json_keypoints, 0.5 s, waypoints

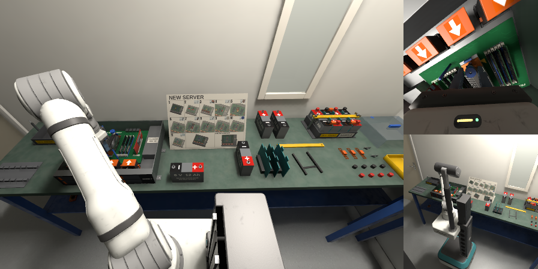R 423 -476 78, -1 1 -100, 92 -40 -1, 32. Base. Head -90 46. Camera -76 69 737, 0 -70 -72, -100 0 0
{"arm": {"points": [424.2, -476.8, 198.0, 399.3, -465.5, 78.3, 447.3, -486.6, 77.8]}, "base": [0.0, 0.0, 0.000], "head": [-1.569, 0.800]}

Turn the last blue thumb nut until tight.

{"arm": {"points": [423.5, -476.5, 198.6, 404.6, -483.4, 78.6, 442.3, -468.7, 78.7]}}
